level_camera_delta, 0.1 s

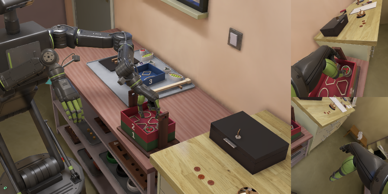R -276 834 1210, 0 100 0, 65 0 -76, 96, tips 15 -12 123, 21 106 124, 4 106 125, -13 107 122, -28 104 102. L 22 939 1334, 5 95 -30, -96 13 25, 29, tips 15 -16 125, 15 -77 125, 6 -43 74, -10 -40 66, -22 -39 59. Base. Camera 1108, 0 54 84, 100 0 0

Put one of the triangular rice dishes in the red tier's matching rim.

R500500500 L500471500500500500501t500501500i500499500m500500500r500500500l500500499 B500500500
